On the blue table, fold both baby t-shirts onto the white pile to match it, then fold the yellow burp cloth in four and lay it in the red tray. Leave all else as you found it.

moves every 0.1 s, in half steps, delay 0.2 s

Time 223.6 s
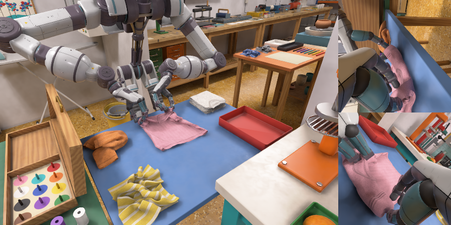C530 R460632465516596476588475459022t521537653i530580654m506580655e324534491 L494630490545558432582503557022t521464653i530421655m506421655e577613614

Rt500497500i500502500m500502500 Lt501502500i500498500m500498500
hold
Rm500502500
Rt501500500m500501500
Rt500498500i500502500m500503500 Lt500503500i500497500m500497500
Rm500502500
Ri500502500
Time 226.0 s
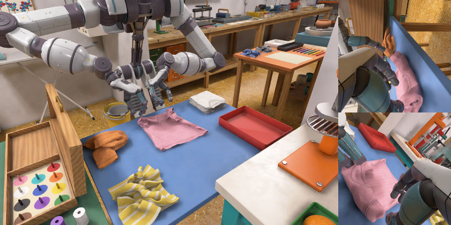C530 R459621466516596476590476463033t521531653i530585654m506585655e320528494 L490622496544559433582503557034t521469653i530415655m506415655e576614613

R511480481503476507500 L521470481517506504500e536456452
R512478479501472508500 L525470476518506505500e539450452
R515480479501470508500i500499500 L526470474520506507500t500499500i500501500m500501500
R517482475501470508500 L528472471520508507500
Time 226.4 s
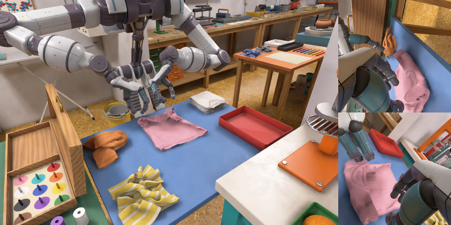C530 R461617463515597479595481477033t521531653i530585654m506585655e321528493 L494617493540567438584499554034t521469653i530415655m506415655e582606604

R516482474501468508500e524500473 L529476469521508505500
R518484474501466508500e530500468 L530478468523508506500
R519486469500464510500m500499500 L531480466523508506500
R521494471502464511500 L534488463524508507500
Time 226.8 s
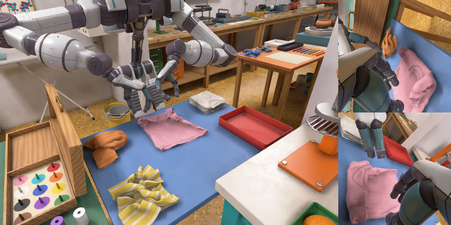C530 R464613458513598482599487499033t521531653i530584654m506585655e325528489 L499611488535577446587495548033t521469653i530416655m506416655e589595595

R522494469501464508500 L535492461523510506500
R520498468503464507500 L535498461521514508500
R520502465503464507500 L535500461520518507500
R523504465503462507500 L536502459520518507500
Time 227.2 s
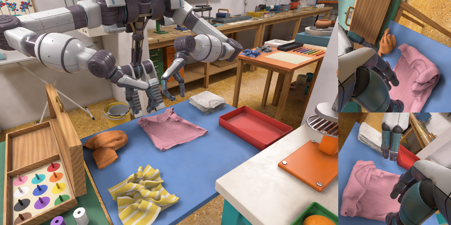C530 R468611452510598485597494525032t521531653i530584654m506584655e333530481 L506609480528586458591491541032t521469653i530416655m506416655e594585587

R524506463503462507500e561512455 L537506458520518507500
R524508463503464507500e563510456 L538510456520518507500
R524510463503466507500t500501500 L536512457518518505500
R523514465503466507500 L533516457517518507500
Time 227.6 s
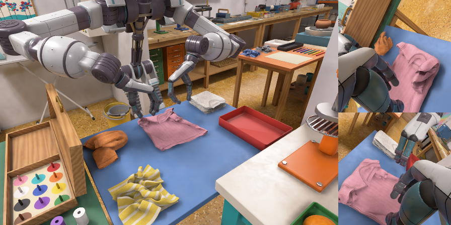C530 R472612444509599490586497551032t521531653i530584654m506584655e344533472 L513609472519593468596490527032t521469653i530416655m506416655e595578581

R523514465501468506500 L534516458515518506500
R521514466501470506500 L532518461517516504500
R520516468500470507500 L529520462515514503500
R520518468500472507500 L527522462515514503500
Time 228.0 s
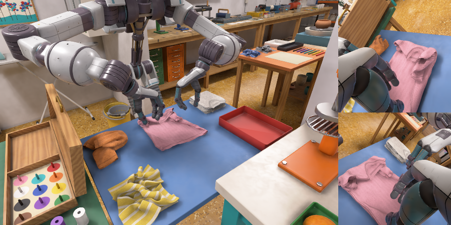C530 R477614437508600494571499571031t521532653i530584654m506584655e358537464 L520613464510597478599492513032t521469653i530416655m506416655e593575572

R521520471501474506500e564506475 L525524464513514502500
R517520473501478506500 L526524467512512504500
R516518474499480504500 L522522472510510502500e476486461
R512516479499482504500 L518518474509508501500
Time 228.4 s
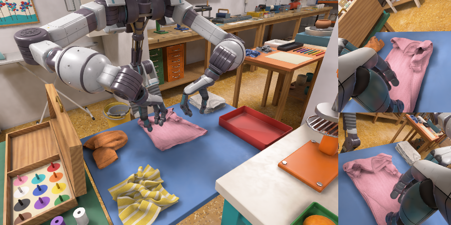C530 R482618430505600497554500584031t521532653i530584654m506584655e372540458 L526617456506599488600495501032t521469653i530416655m506416655e587573562

R512514484499486504500 L515516479507508500500
R506510492500492503500 L508512489
hold
R500498500
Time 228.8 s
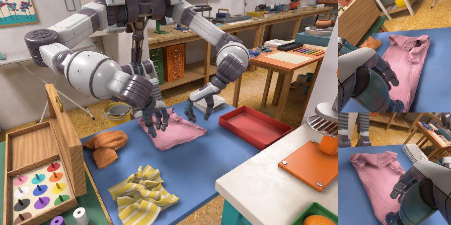C530 R484622426503600497542501591031t521532653i530584654m506584655e382541455 L530622451503600495600497493032t521469653i530416655m506416655e581571554

hold
Lt500499500i500501500m500501500
R501502498500504500500 L503502500500494500500
R501504498500508500500 L503504500502488501500
